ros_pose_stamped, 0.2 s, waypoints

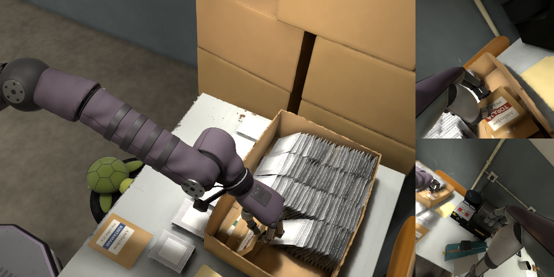R 486 53 478, 0 0 -100, 100 0 0, 114, tips 15 -24 137, 21 109 141, 4 109 141, -13 110 136, -28 111 118. L 823 444 78, 11 2 -99, -99 4 -11, 0, tips 13 -32 139, 24 -42 140, 6 -43 141, -9 -35 60, -22 -34 55. Camera 924 38 951, -31 53 -79, 87 49 -1
right_pose: {position: {x: 0.4865, y: 0.0531, z: 0.4779}, orientation: {x: -0.707, y: -0.707, z: 0.001, w: 0.000}}
right_gripper: {position: 0.1142}
right_thumb: {thumb_x: 0.0151, thumb_y: -0.0244, thumb_z: 0.1374}
right_index: {index_x: 0.0211, index_y: 0.1092, index_z: 0.1406}
right_middle: {middle_x: 0.0039, middle_y: 0.1095, middle_z: 0.1405}
right_ring: {ring_x: -0.0126, ring_y: 0.1100, ring_z: 0.1359}
right_little: {little_x: -0.0281, little_y: 0.1111, little_z: 0.1181}
left_pose: {position: {x: 0.8234, y: 0.4443, z: 0.0780}, orientation: {x: -0.691, y: 0.720, z: -0.031, w: 0.048}}
left_gripper: {position: 0.0000}
left_thumb: {thumb_x: 0.0129, thumb_y: -0.0320, thumb_z: 0.1395}
left_index: {index_x: 0.0242, index_y: -0.0415, index_z: 0.1404}
left_middle: {middle_x: 0.0060, middle_y: -0.0432, middle_z: 0.1412}
left_ring: {ring_x: -0.0088, ring_y: -0.0348, ring_z: 0.0600}
left_little: {little_x: -0.0221, little_y: -0.0337, little_z: 0.0545}

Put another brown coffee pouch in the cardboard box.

right_pose: {position: {x: 0.4863, y: 0.0531, z: 0.4780}, orientation: {x: -0.707, y: -0.707, z: 0.001, w: 0.001}}
left_pose: {position: {x: 0.8104, y: 0.4447, z: 0.0574}, orientation: {x: -0.692, y: 0.721, z: -0.018, w: 0.037}}
left_thumb: {thumb_x: 0.0156, thumb_y: -0.0395, thumb_z: 0.1376}
left_index: {index_x: 0.0228, index_y: -0.0383, index_z: 0.1389}
left_middle: {middle_x: 0.0060, middle_y: -0.0394, middle_z: 0.1393}
left_ring: {ring_x: -0.0088, ring_y: -0.0345, ring_z: 0.0603}
left_little: {little_x: -0.0221, little_y: -0.0335, little_z: 0.0550}
